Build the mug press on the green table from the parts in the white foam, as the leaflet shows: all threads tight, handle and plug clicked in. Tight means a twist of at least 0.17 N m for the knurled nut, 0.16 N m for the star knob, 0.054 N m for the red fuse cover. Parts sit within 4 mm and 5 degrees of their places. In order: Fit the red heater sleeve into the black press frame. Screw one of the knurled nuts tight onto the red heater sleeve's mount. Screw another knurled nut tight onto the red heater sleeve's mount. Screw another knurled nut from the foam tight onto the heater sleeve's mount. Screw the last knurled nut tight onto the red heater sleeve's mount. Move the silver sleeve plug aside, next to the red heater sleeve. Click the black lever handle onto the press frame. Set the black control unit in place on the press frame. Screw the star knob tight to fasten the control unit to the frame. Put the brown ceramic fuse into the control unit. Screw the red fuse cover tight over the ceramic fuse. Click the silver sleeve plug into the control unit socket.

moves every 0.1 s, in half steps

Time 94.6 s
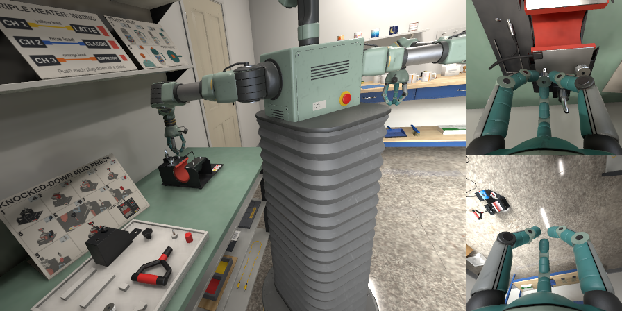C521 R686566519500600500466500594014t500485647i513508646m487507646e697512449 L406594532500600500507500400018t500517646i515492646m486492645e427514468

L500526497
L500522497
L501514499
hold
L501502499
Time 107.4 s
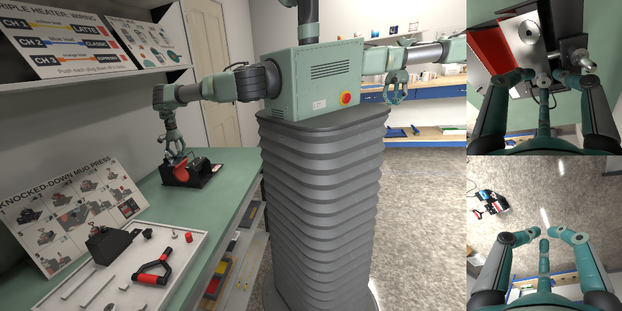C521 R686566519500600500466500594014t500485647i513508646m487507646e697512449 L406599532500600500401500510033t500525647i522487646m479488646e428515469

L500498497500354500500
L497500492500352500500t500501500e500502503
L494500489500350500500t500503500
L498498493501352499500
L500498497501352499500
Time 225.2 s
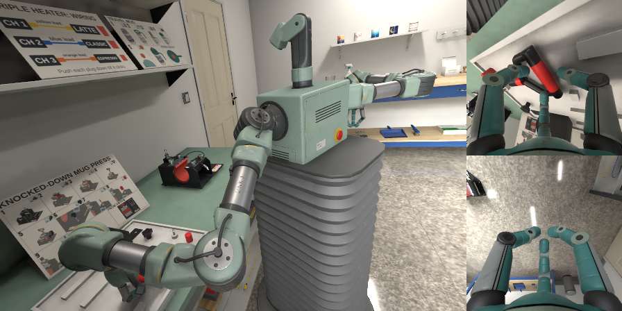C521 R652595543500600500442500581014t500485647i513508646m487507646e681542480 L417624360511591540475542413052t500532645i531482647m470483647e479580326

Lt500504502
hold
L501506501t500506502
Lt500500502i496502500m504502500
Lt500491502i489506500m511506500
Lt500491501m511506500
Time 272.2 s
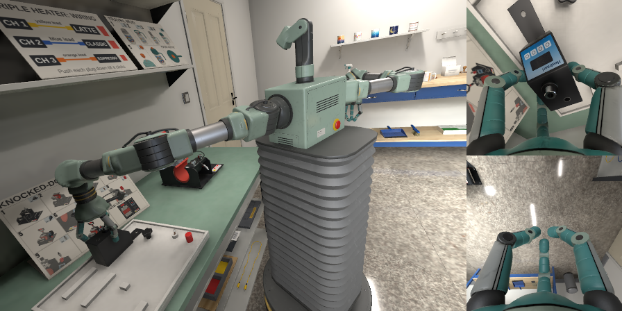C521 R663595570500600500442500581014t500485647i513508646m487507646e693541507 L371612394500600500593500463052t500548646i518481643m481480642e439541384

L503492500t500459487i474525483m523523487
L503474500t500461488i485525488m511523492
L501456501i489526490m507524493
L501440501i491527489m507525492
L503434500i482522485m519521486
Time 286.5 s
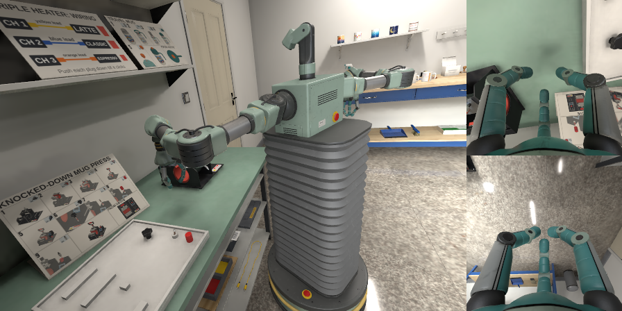C521 R674595599500600500442500581014t500485647i513508646m487507646e704542535 L418598447499600500487500401044t500530646i526485646m474485647e464548395

L454520369500490500500
L450520371500488500500
L447520371500488500500
L446520372499488501500
L448520379499490501500e501502499
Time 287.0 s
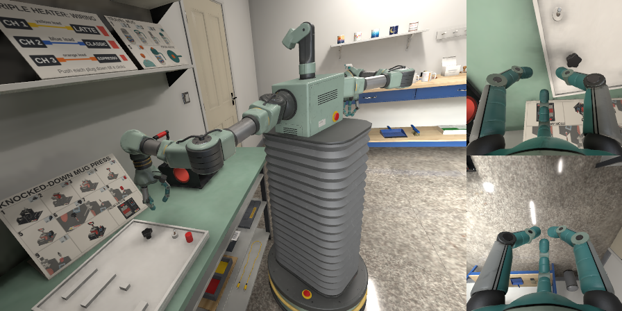C521 R674595598500600500442500581014t500485647i513508646m487507646e704541535 L407603420500600501496501400044t500530646i526485646m474485647e470549389

L460528404499492501500
L473534438
L486528468
hold
hold
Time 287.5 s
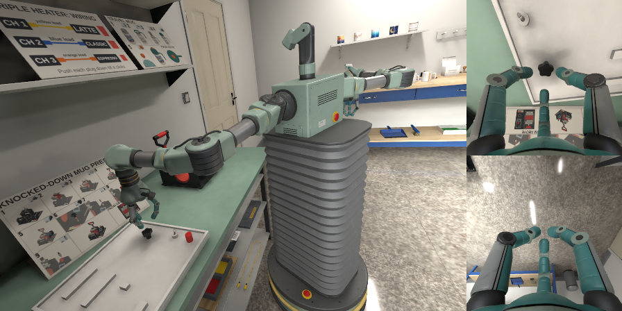C521 R674595598500600500442500581014t500485647i513508646m487507646e704542535 L401609407500600500499500400044t500530646i526485646m474485647e470550390

hold
hold
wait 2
L503498503
hold
hold
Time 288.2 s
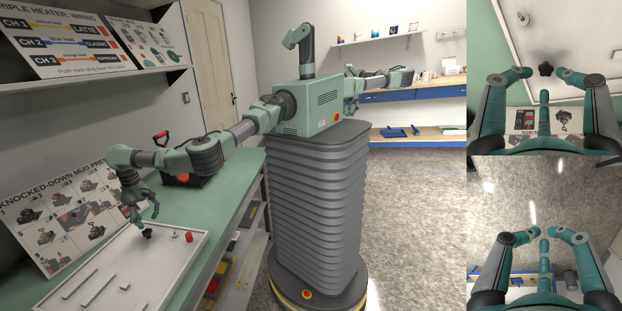C521 R674595598500600500442500581014t500485647i513508646m487507646e704542535 L402609407499600500499500400044t500530646i526485646m474485647e470551390

hold
hold
L497514500
L492532500
L490544499
L492548500
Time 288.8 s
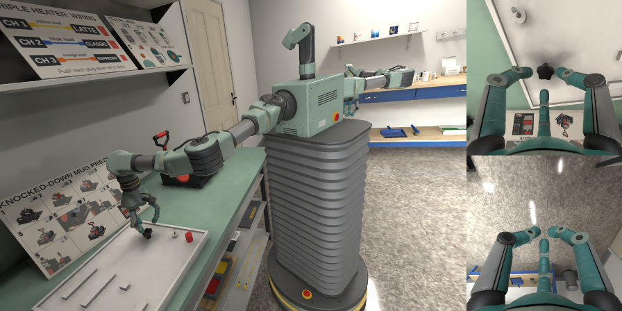C521 R674595598500600500442500581014t500485647i513508646m487507646e704542535 L400615407499600500499500400044t500530646i526485646m474485647e469551391

L496546499
L499540501500500500500
L500526500e495512506
hold
hold
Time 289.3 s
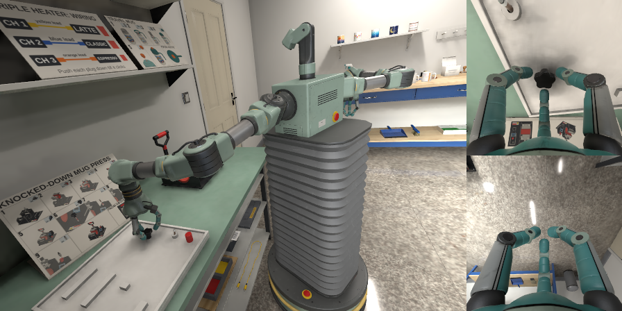C521 R674595598500600500442500581014t500485647i513508646m487507646e704541535 L400622407500600500499500400044t500530646i526485646m474485647e468553392

hold
L503498500
L503498500
hold
Lt500492500i493504500m508504500
Lt500488500i490506500m511506500
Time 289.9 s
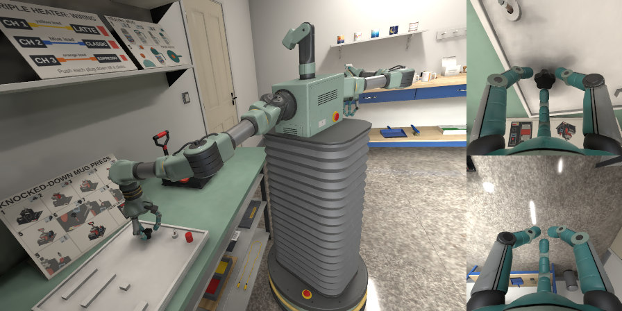C521 R674595598500600500442500581014t500485647i513508646m487507646e704541535 L400622407499600500499500400038t500527647i524486647m477487647e468553392

Lt500488500i490506500m511506500
Lt500499499i498501499m502501499
Lt500494496i491505495m510506494
Lt500487493i483510490m518511489
Lt500483492i479512488m522513487
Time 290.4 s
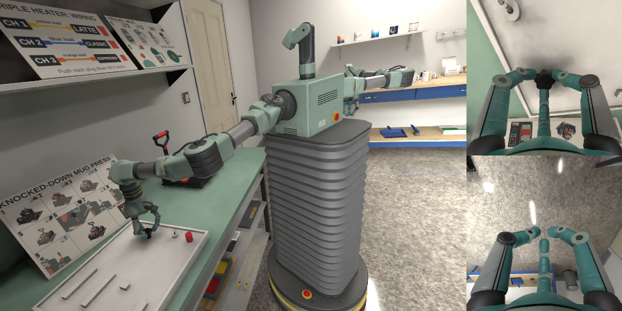C521 R674595598500600500442500581014t500485647i513508646m487507646e704541535 L400622407500600500499500400029t500523646i520489646m480488646e468553392

Lt500484493
L501482501i480510489
L504458504i480509490
L519442523500502500500
L544444556500508500500
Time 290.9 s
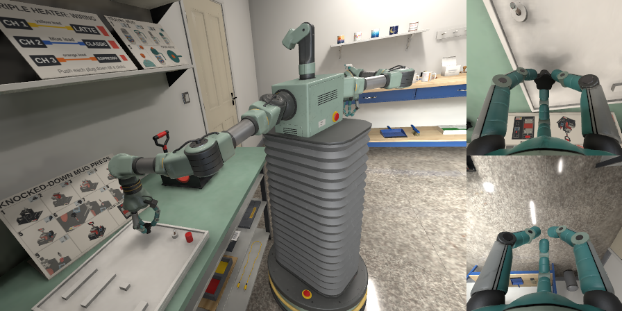C521 R674595598500600500442500581014t500485647i513508646m487507646e704541535 L401616409499600500498500400029t500522646i520489646m480489646e469552391

L566452585500512500500e529502477
L580462602499516499500e525506482
L584466609500516500500e515506489
L585470612501516499500e507504495
L582470615501516499500e493498505
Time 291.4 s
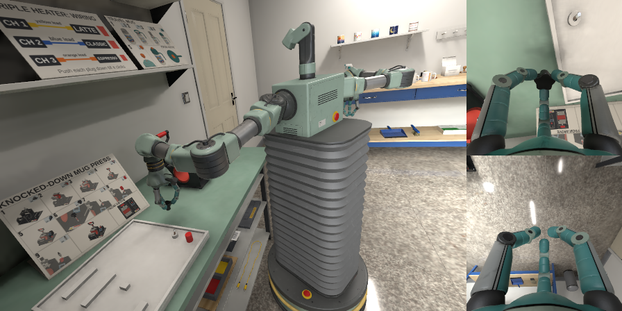C521 R674595598500600500442500581014t500485647i513508646m487507646e704541535 L416609428499600500488499401029t500522646i520489646m480489646e473553388

L578470617501516499500e479492514
L574470618501518499500e467488524
L569470620501518499500e456482533
L567470623501518499500e445476545
L565470624500518497500e435470560
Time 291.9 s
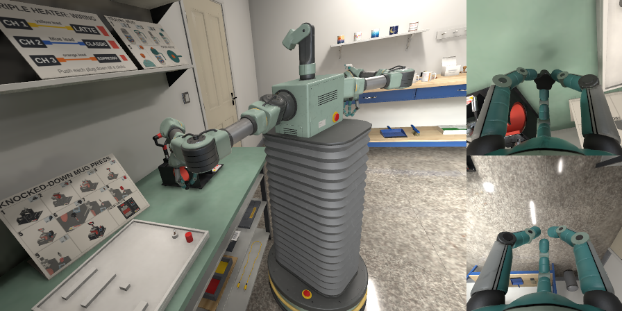C521 R674595598500600500442500581014t500485647i513508646m487507646e704542535 L433602456499600500475499403029t500522646i520489646m480489646e466550393

L560470625501518499500
L557470625501518499500
L551470628501516499500
L546470631501516499500i480508490m521513488
L540470631501516499500
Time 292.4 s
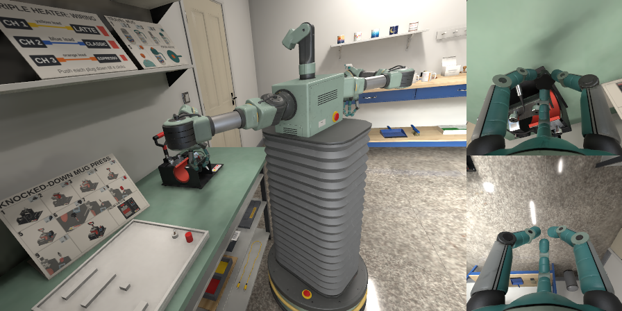C521 R674595599500600500442500581014t500485647i513507646m487507646e704541535 L443597481499600499464499407029t500522646i520489646m480489646e450538411

L536472633501518499500
L528478620501516499500
L522486598501512499500e467458602
L515492573503508500500
L510494558503506500500
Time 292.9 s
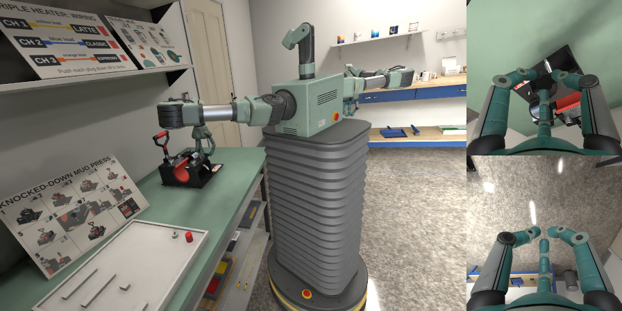C521 R674595599500600500442500581014t500485647i513508646m487507646e704541535 L449593506500600499455499411029t500522646i519489646m480489646e441527435

L507494566503508500500
L508494589501512499500
L508500616500514500500
L508506631500516500500
L506520636501516501500
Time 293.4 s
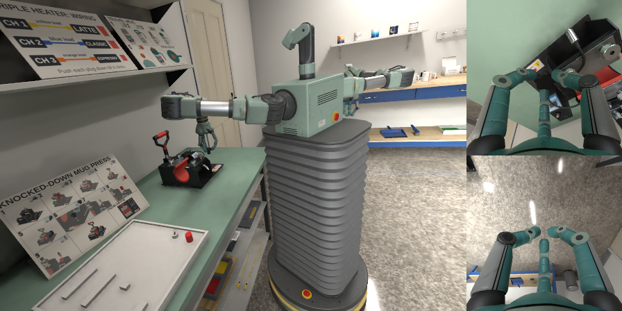C521 R674595599500600500442500581014t500485647i513508646m487507646e704541535 L450593527500600499447499415029t500522646i519489646m480489646e438524456

L505536631503516500500
L504558620503514500500e510522628
L502578605503512500500e512540614
L501588582501510501500
L498586552
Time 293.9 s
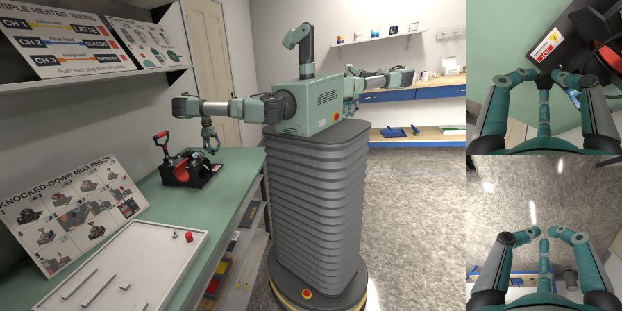C521 R674595599500600500442500581014t500485647i513508646m487507646e704541535 L451608551500600499439499421029t500522646i519489646m480489646e440529482

L500564527
L499536507
hold
hold
L500498497
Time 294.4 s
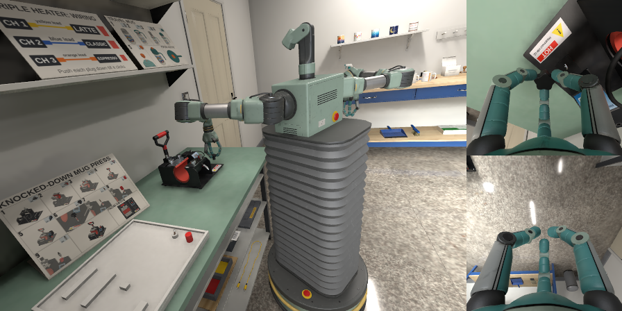C521 R674595599500600500442500581014t500485647i513508646m487507646e704541535 L451614553500600500439500421029t500522646i519489646m480489646e441535487

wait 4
L498498496
hold
L498498496
hold
hold
L483500489
L462502482
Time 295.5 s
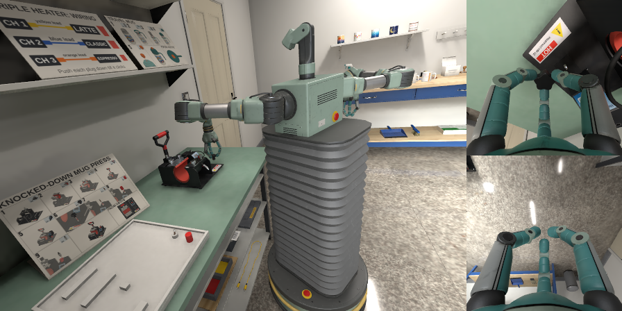C521 R674595599500600500442500581014t500485647i513508646m487507646e704541535 L450615553499600500439500421029t500522646i519489646m480489646e441535486

L445504474
L441506473t500484493i480512489m522512488
L452512478
L469520483
L487524491
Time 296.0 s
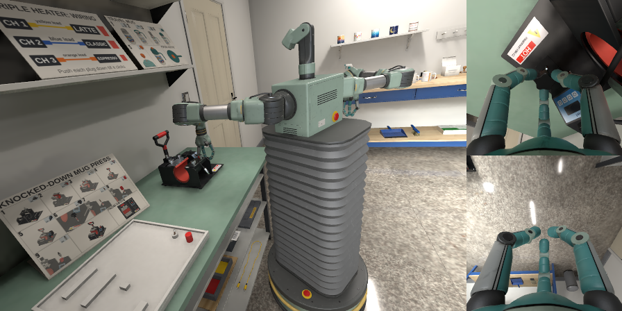C521 R674595599500600500442500581014t500485647i513508646m487507646e704541535 L440617549500600500439500421028t500522646i520490646m480488646e439536482

L494524495
L497522497
L500520497
L501514499
hold
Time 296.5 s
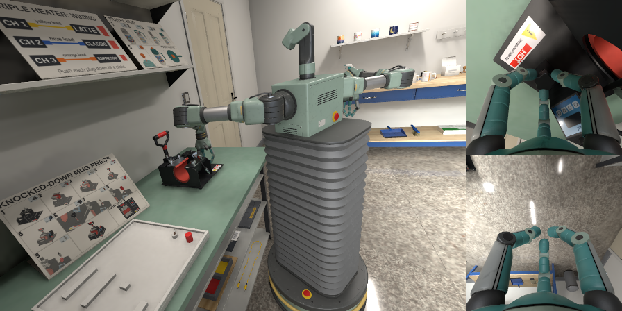C521 R674595599500600500442500581014t500485647i513508646m487507646e704541535 L439622548500600500439499421028t500522646i520490646m481488646e439539482

hold
hold
L499500499500536500500
L499500499500570500500
L499500499500598500500
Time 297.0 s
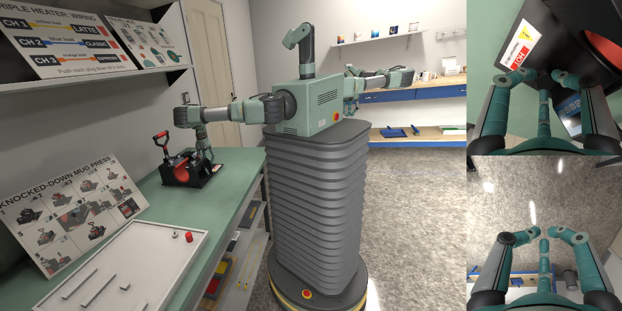C521 R674595599500600500442500581014t500485647i513508646m487507646e704541535 L439622548499600500427499432028t500522646i520490646m481488646e439539482

L500500500500600500500
L500500500500574500500
hold
L500500500501516499500
hold
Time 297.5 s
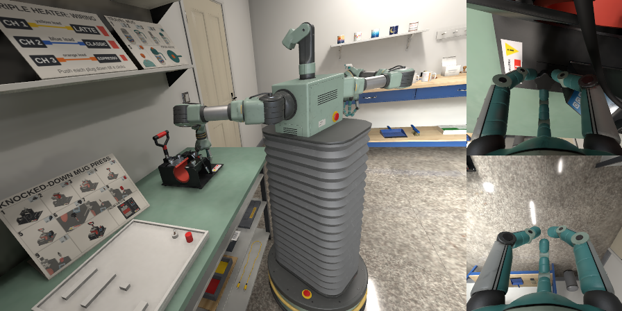C521 R674595599500600500442500581014t500485647i513508646m487507646e704541535 L439622548499600500404499471028t500522646i520490646m481488646e439538483

hold
hold
hold
Lt500487494i482509491m518511490
Lt500495498i492503497m508505496
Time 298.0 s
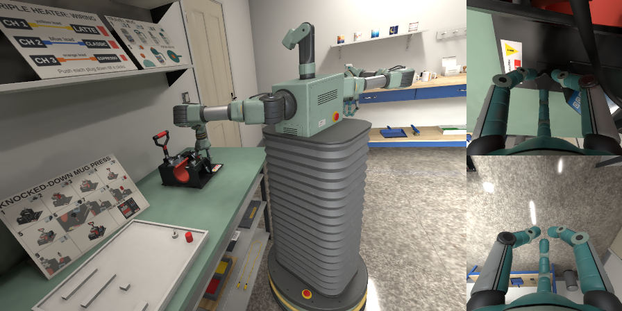C521 R674595599500600500442500581014t500485647i513508646m487507646e704541535 L439622548500600500404500472028t500522646i520490646m481488646e439538482

Lt500503500i501498500m498500500
Lt500505501i503496501m496498501
Lt500505501i503496501m495498501
Lt500504501
Lm498499500
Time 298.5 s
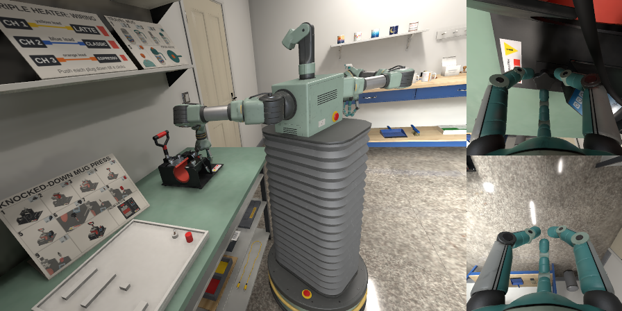C521 R674595599500600500442500581014t500485647i513508646m487507646e704541535 L439622549500600500404500473039t500528647i524486647m476486647e439538483

hold
Li500501500m501500500
hold
Lt500499500
hold
L500496497
L500486497
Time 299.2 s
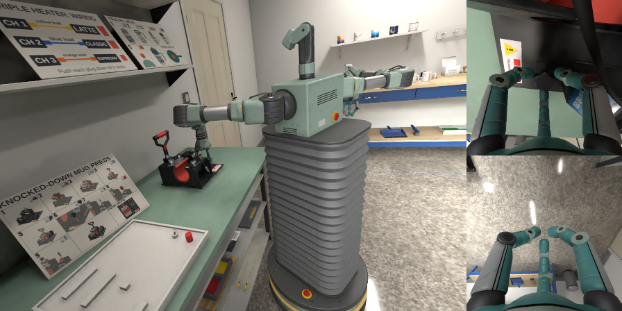C521 R674595599500600500442500581014t500485647i513508646m487507646e704541535 L439622549500600500404500473038t500527647i524487647m477486647e439538482

L500474497t500500499
L500466497
L499468499
L499478499
hold
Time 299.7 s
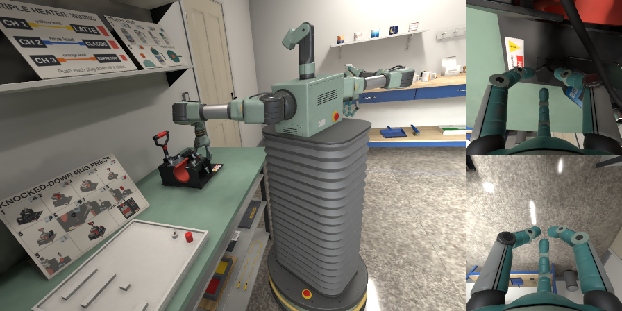C521 R674595599500600500442500581014t500485647i513508646m487507646e704541535 L439617549500600500404500473038t500527646i524487647m477486647e439535482

L500494497
hold
Lt500500501
hold
Lt500499501i497501500m503502500
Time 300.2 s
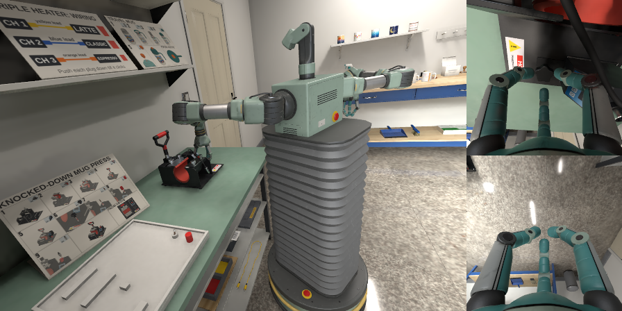C521 R674595599500600500442500581014t500485647i513508646m487507646e704541535 L439617549500600500404500473038t500527647i524487647m477486647e439535482

Lt500490500i490505500m510506500
Lt500487500i489506500m511507500
Lt500490500i492505500m508505500
Lt500495498i493504497m507504497
Lt500498499i498501499m503501499
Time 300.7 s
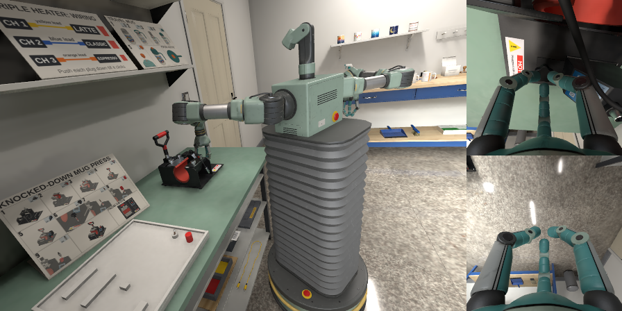C521 R674595599500600500442500581014t500485647i513508646m487507646e704541535 L439617549500600500404500473012t500515646i512493646m488493646e439535482

Lt500495498i495503497m506503497
Lt500490496i489506494m511507494
Lt500485493i482510489m518511489
Lt500503502i503498503m496498503
Lt500502501i502499502m499499501
